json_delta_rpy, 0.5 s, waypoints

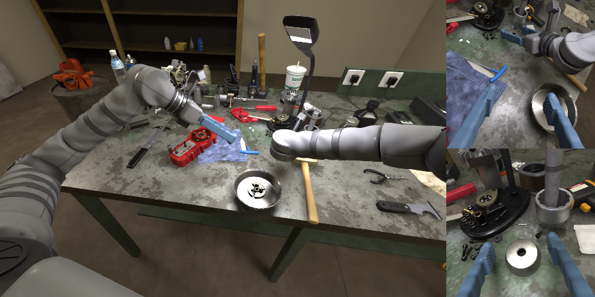R 758 -34 31, 84 -11 -53, -13 -99 0, 80. L 537 180 174, 40 -62 -68, -71 -67 20, 73. Camera 98 28 532, 69 25 -68, 34 -94 0

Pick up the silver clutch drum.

{"right": {"position": {"x": 2.4, "y": -0.1, "z": -6.5}, "rotation": {"roll": 0.1, "pitch": 0.0, "yaw": 0.1}, "grip": 0.32}, "left": {"position": {"x": -0.5, "y": 0.0, "z": 0.3}, "rotation": {"roll": -0.1, "pitch": -0.1, "yaw": -0.2}}}
